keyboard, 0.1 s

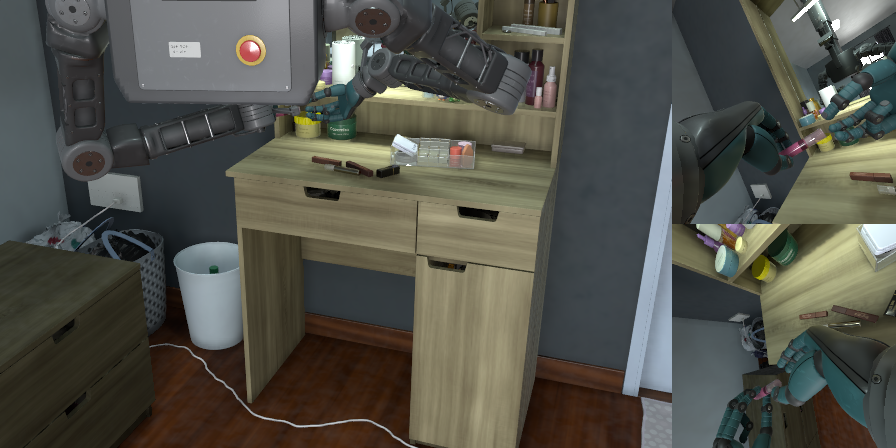R -65 477 1823, -98 18 -5, 11 75 65, 31, tips 15 24 124, 23 69 125, 6 70 125, -10 40 66. L -154 489 1809, 11 70 70, 15 69 -71, 10, tips 14 -34 124, 23 -59 125, 5 -59 125, -10 -43 56. Base. Camera 1417, 0 40 92, 100 0 0

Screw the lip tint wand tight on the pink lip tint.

R> a1 i8 q1 L> x10
